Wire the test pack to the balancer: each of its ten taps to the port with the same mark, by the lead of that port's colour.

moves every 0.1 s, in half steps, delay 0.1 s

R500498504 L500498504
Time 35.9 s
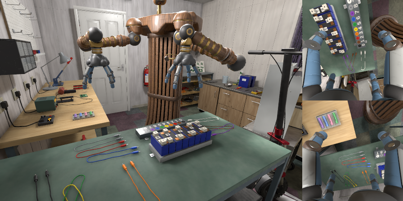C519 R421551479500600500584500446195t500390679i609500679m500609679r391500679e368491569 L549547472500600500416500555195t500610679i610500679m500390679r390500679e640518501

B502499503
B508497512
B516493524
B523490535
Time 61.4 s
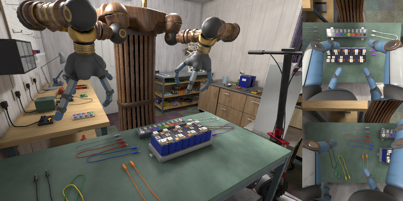C519 R443543386484594531594524475122t500424679i645500658m500566679r355500658e374467431 L554543444484594531532475592119t500574679i564500679m500436679r436500679e624474509

Rt500509500m500488500 Lt500489500i488500500m500512500r512500500
Rt500511500m500487500 Lt500488500i487500500m500513500r513500500
Rt500512500m500487498 Lt500488500i487500500m500513500r513500500
Rt500512499m500487492 Lt500487500i487500500m500513500r513500500
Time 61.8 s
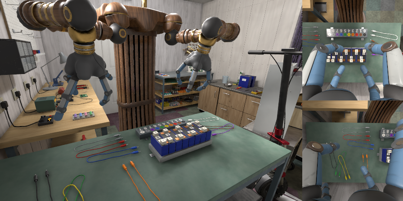C519 R443543386484594531594524475096t500436679i645500658m500551679r355500658e374467431 L554543444484594531532475592092t500561679i550500679m500450679r450500679e624474509

Rt500513500m500488488 Lt500487500i487500500m500513500r513500500
Rt500513500m500489486 Lt500487500i487500500m500513500r513500500
Rt500512497m500488491 Lt500487500i487500500m500513500r513500500
Rt500512490m500488495 Lt500487499i488500499m500512499r512500499
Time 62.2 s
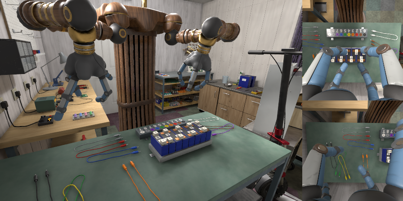C519 R443543386484594531594524475064t500452679i645500658m500536666r355500658e374467431 L554543444484594531532475592061t500545679i535500679m500465679r465500679e624474509

Rt500511486m500489498 Lt500487499i493500499m500507499r507500499
Rt500511487m500494499 Lt500487500i495500500m500505500r505500500
Rt500511493m500495500 Lt500497500i498500499m500502499r502500499
Rt500508497m500497500 Lt500491496i482500492m500518492r518500492
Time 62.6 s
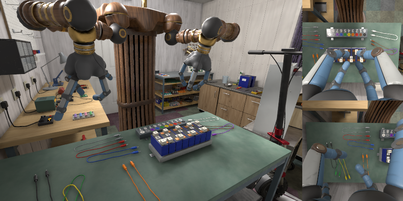C519 R443543386484594531594524475039t500466664i645500658m500525663r355500658e374467431 L554543444484594531532475592036t500529679i526500679m500474679r474500679e624474509

Rt500506499 Lt500497500i499500500m500501500r501500500
Rt500504500 Lt500492497i491500496m500509496r509500496
Rt500504500 Lt500481490i478500485m500522485r522500485
Rt500505500 Lt500501501i506500502m500494502r494500502
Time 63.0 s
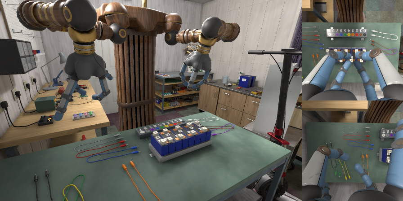C519 R443543386484594531594524475028t500474663i645500658m500522663r355500658e374467431 L554543444484594531532475592021t500523677i517500676m500482676r482500676e624474509

Rt500503498i499500501m500496497r501500501 Lt500499500i498500499m500502499r502500499
Rt500506495i495500504m500489493r505500504 Lt500509506i515499508m500486507r485499508
Rt500501500i500500499m500500501r500500499
hold
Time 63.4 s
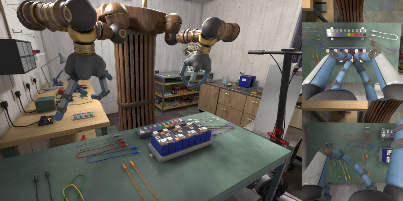C519 R443543386484594531594524475017t500480660i643500660m500516659r357500660e374467431 L554543444484594531532475592020t500522677i518500676m500482676r482500676e624474509

Ri504500497m500506504r496500497 Lt500502501m500496502
hold
R500496504 L500496504
Re508504496 Le496498494
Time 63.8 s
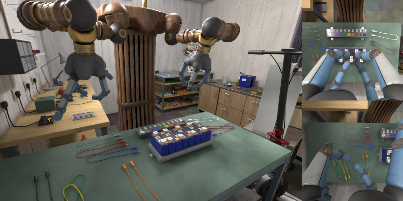C519 R443543386484594531594524475023t500479662i647500657m500521663r353500657e374467431 L554543444484594531532475592030t500525679i524500679m500475679r475500679e624474509

hold
Re508516496 Le494516496
Re508520496 Le494522496
R502498504500502500500e508522496 Le494522496
